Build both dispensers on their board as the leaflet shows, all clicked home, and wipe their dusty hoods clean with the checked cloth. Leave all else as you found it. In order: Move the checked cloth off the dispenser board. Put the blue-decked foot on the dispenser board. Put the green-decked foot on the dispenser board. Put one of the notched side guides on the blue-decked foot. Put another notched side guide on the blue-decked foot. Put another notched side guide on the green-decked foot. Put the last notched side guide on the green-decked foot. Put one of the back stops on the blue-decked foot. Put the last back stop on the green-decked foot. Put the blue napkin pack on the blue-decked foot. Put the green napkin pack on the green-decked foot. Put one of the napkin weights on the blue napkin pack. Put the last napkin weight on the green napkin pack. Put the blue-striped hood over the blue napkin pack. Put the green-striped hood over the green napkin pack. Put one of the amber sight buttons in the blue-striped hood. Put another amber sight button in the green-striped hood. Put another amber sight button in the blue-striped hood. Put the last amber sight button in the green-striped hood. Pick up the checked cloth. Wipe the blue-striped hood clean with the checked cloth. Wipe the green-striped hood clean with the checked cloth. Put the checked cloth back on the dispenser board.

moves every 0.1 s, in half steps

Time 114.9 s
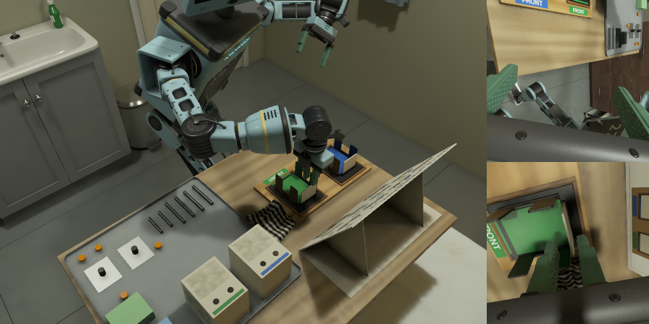C544 R545729468499600500564501423022e469684469 L555693578462568437426437476110e582695678

R498500507500506500500 B496485512
R498502507500506500500 B496485513
R498500509500506500500 B496484513
R498500509500504500500 B496483513
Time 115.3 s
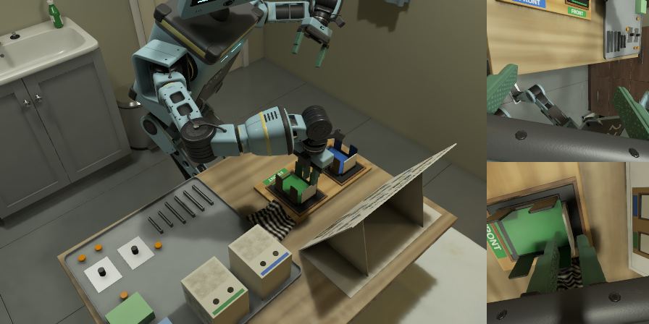C544 R545729468499600500564501423022e470684464 L551693577464568436427437474110e575695678

R498500507500504500500 B496483513
R498500507500506500500 B496483513
R498500509500506500500 B497483513
R499500511500504500500 B496483513
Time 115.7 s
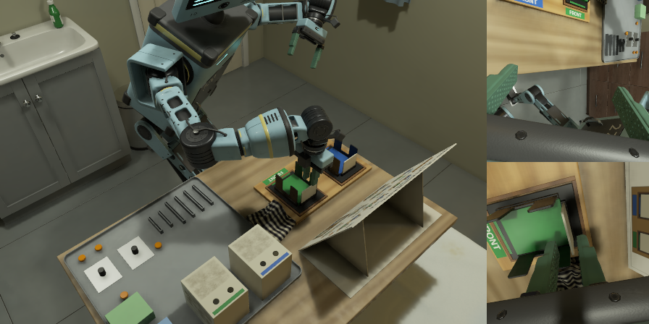C544 R545729468499600500564501423022e470684459 L547693575467568435428437471110e567695677

R498502509500506500500 B496483513
R496500507500506500500 B496483513
R498500507500506500500 B496483513
R498500509500504500500 B496483513
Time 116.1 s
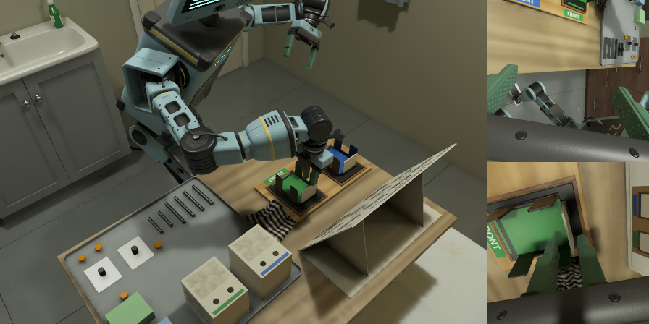C544 R545729468499600500563501423022e470684454 L543693573469568433430437468110e559695676

R499500511500504500500 B496483514
R498500507500506500500 B497484513
R498500507500506500500 B497484512
R500500508500504500500 B496484512
